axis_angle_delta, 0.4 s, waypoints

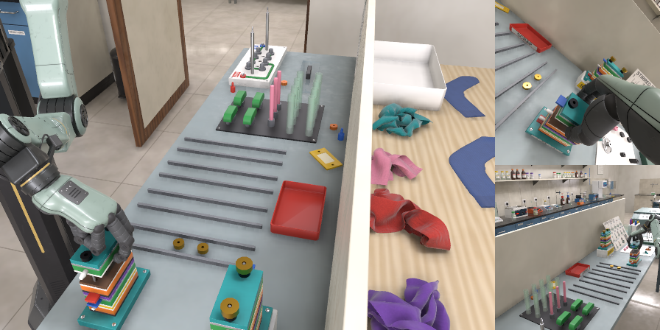R 139 -534 148, -1 -5 -100, 86 -51 2, 50, tips 20 21 149, 31 90 150, 8 91 150, -13 51 68. Base. Camera 263 -1124 731, 21 78 -59, 96 -27 -1

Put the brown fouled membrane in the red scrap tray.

position: 0.2 0.4 4.7; rotation: 0.94 0.10 0.33 0.1; gripper: 3.5; thumb: 0.1 2.5 -0.5; index: -0.1 -1.3 -0.2; middle: 0.0 -1.3 -0.4; ring: 0.0 0.0 0.0
base: 0.0 0.0 0.0
